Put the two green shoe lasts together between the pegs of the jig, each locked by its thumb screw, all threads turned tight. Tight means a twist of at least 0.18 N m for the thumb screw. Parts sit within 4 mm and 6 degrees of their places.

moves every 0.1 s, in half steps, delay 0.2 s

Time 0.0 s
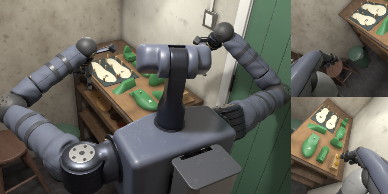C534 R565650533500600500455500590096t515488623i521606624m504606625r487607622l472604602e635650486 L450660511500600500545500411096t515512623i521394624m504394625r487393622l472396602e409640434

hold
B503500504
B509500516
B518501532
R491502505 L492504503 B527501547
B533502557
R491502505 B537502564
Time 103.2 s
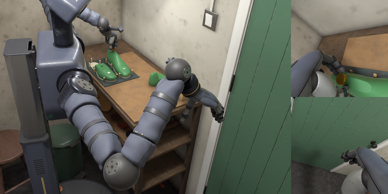C534 R555650447500600500596500527096t515488623i521606624m504606625r487607622l472604602e495650387 L462702675501600500481500402030t515476624i524431626m506431626r490460566l479460559e386614634

L501502498499430502500
L499502497499456502500
L498502499499480502500
L498500499
hold
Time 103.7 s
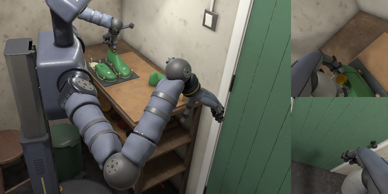C534 R555650447500600500596500527096t515488623i521606624m504606625r487607622l472604602e495650387 L462702675500600500544500410030t515476624i524431626m506431626r490460566l479460559e397630643

hold
L500500500500504500500t500495500i500507499m500506499
L500500500500506500500
L500500500i500506500m500505500
Lt499496500i500499500m500504500
Lt500497499i500502499m500501499
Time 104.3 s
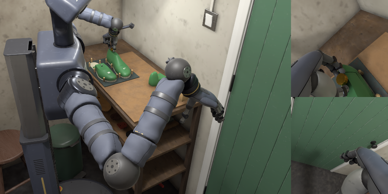C534 R555650447500600500596500527096t515488623i521606624m504606625r487607622l472604602e495650387 L462702675500600500544500410023t516473624i524435625m506435625r490460566l479460559e397630643

L501500498500504500500t500492498i499505498m500503498r500500498l500500499
L501500498500520500500t501490497i499507498m500504498r500500497l500500497
L500500500500540500500
L500500500500568500500m500505499r500500497
L500500500500592500500r500500497l501499498
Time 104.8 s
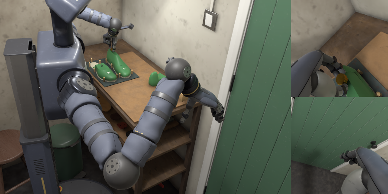C534 R555650447500600500596500527096t515488623i521606624m504606625r487607622l472604602e495650387 L462702675500600500534500406020t516471624i524436625m506436625r490460564l479460557e396628643

L498500499498600499500t501490498l501499498
L500500500499598497500m500505498r500500497l501499498
L500500500499578497500t500489497i499507498r500500497l500500498
L500500500500556500500t500487496i499508498m500506497l500500498
L501502498500548500500t500486496r500499498l500500498
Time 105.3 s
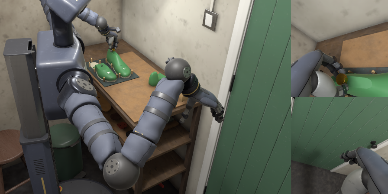C534 R555650447500600500596500527096t515488623i521606624m504606625r487607622l472604602e495650387 L462702675500600500452500412019t516471624i524436625m506437625r490460560l479459554e386612633

L501502498498546499500t500487496m500507497l500499498
L500500500500540500500t500489497i498507498m500506498r499499499e529468496
L499500502501532498500t500487496i498508498m500507498r499499499e493508501
L499500502501528498500
L500500500500526500500t500491498i499505499m500504499r500499499
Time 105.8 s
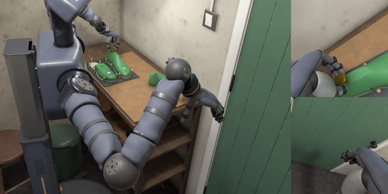C534 R555650447500600500596500527096t515488623i521606624m504606625r487607622l472604602e495650387 L462702675499600500420499440019t516470624i524436625m506437625r490459557l479459552e390602630

L500500500500526500500r500499499l500500499
L500500500500528500500
L501500498499528502500i499506498r500499499
L501500498500526500500
L500500500500542500500
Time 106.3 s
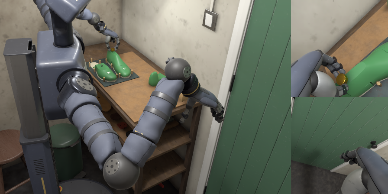C534 R555650447500600500596500527096t515488623i521606624m504606625r487607622l472604602e495650387 L462702675500600500408500462019t516471624i523436625m506437625r490458556l478458551e380615631

L500500500502564501500
L500500500500578500500
L500500500500590500500
L500500500500600500500
L500500500502602501500
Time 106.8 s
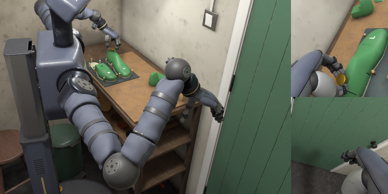C534 R555650447500600500596500527096t515488623i521606624m504606625r487607622l472604602e495650387 L462702675500600500401500516019t516471624i523436625m506437625r490457556l478458550e379630635

L500500500502602501500t500489497m500505498
L500500500500602500500t499487496i499507498m500506497
L500500500499596502500t500486496
L500500500501576503500i499508498
L499500497502552501500t500490497i499505498m500504498
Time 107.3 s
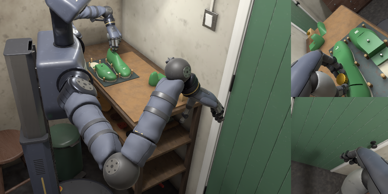C534 R555650447500600500596500527096t515488623i521606624m504606625r487607622l472604602e495650387 L462702676501600500457501590019t516471624i524436625m506437625r490457556l478458550e399640645

L498500499502528501500t500497500i500502500m500501500
L498498499501510503500t500501500i500499500m500499500
L498498499501498503500t500502500i500498500m500498500
L497500501500488500500t500503500i500496500m500496500
L497500501500480500500t500503500
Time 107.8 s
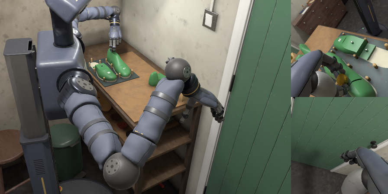C534 R555650447500600500596500527096t515488623i521606624m504606625r487607622l472604602e495650387 L462702675500600500489500599022t516472625i524435625m506436625r490457556l478458550e409644648

L498500499500468500500t500502500
L498500499500438500500t499501500i500499500m500498500r500500503l501502502
L498500499500410500500i500499500m500498500r500501503l500502505
L498500499500398500500r500502507l500501504
L498498499500394500500r500501504l500501506e410466460
